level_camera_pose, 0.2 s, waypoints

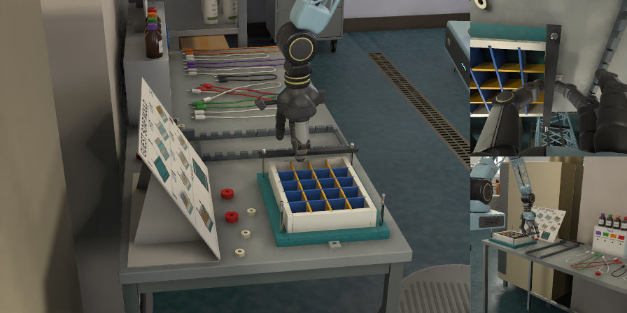R 144 762 1574, 5 100 6, -12 -5 99, 13, tips 0 -18 175, 30 95 176, 0 18 178, -30 95 176. Base. Camera 1736, -1 44 90, 100 2 0
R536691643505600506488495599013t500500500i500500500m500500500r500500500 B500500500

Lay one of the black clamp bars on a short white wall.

R536693644505600506488495599000t500521490i500501499m500465481
